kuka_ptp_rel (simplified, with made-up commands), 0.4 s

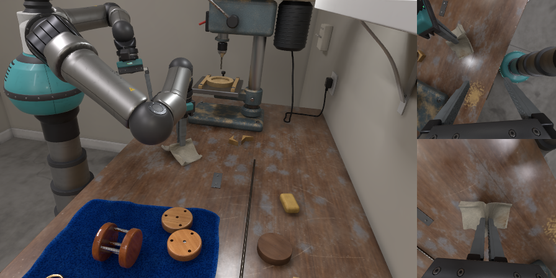R joints 36 58 -43 126 68 -102 54, 314 -216 45, 0 0 -100, -1 100 0, 6. L joints 97 31 -97 137 -96 67 -1, 246 -30 129, 3 -30 -95, -95 29 -12, 80. Torso joints 309. Camera -61 -915 466, 50 73 -46, 84 -55 4

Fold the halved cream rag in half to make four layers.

R: PTP_REL {A1 14.69, A2 -1.09, A3 -5.80, A4 2.66, A5 11.75, A6 -1.61, A7 8.75}
R: GRIP(5.2)
L: PTP_REL {A1 0.07, A2 -0.11, A3 0.06, A4 0.03, A5 0.06, A6 0.06, A7 0.14}
